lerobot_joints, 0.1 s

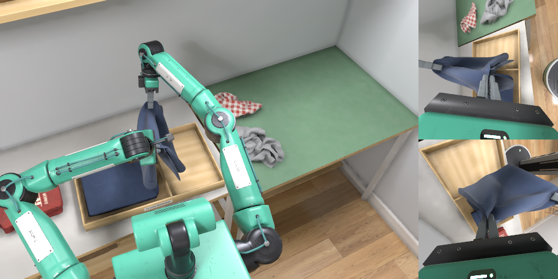R joints 110 6 -99 30 -56 113 -51, 731 -102 1128, -28 18 -94, -94 14 30, 3. L joints 104 21 -75 114 79 -81 -11, 519 -65 1122, 47 -39 -79, -81 16 -56, 4. Torso joints 544. Base. Camera -312 92 2166, 59 -25 -76, -36 -93 3
{"right_j1.pos": 109.7, "right_j2.pos": 5.8, "right_j3.pos": -99.1, "right_j4.pos": 29.8, "right_j5.pos": -56.4, "right_j6.pos": 112.9, "right_j7.pos": -50.5, "right_grip.pos": 3, "left_j1.pos": 104.2, "left_j2.pos": 21.2, "left_j3.pos": -75.1, "left_j4.pos": 113.6, "left_j5.pos": 79.2, "left_j6.pos": -80.7, "left_j7.pos": -11.2, "left_grip.pos": 3, "t1.pos": 544.4, "forward.pos": 0.0, "left.pos": 0.0, "turn_left.pos": 0.0}

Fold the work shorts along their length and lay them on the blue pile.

{"right_j1.pos": 108.6, "right_j2.pos": 3.0, "right_j3.pos": -98.9, "right_j4.pos": 22.7, "right_j5.pos": -55.5, "right_j6.pos": 114.5, "right_j7.pos": -47.2, "right_grip.pos": 1, "left_j1.pos": 102.6, "left_j2.pos": 25.3, "left_j3.pos": -74.1, "left_j4.pos": 113.8, "left_j5.pos": 81.3, "left_j6.pos": -78.8, "left_j7.pos": -21.5, "left_grip.pos": 1, "t1.pos": 544.4, "forward.pos": 0.0, "left.pos": 0.1, "turn_left.pos": 0.0}
